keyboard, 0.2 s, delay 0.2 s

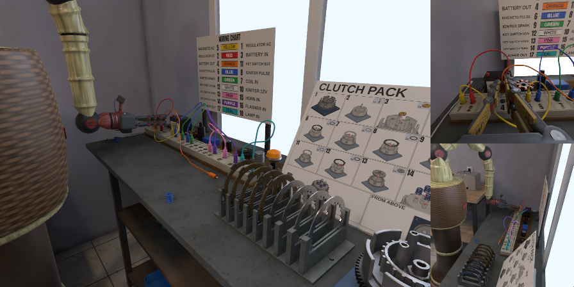R -231 239 1063, 78 13 61, 62 0 -79, 11. Camera 330, -1 31 95, 100 3 0

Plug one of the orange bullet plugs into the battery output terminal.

> x11
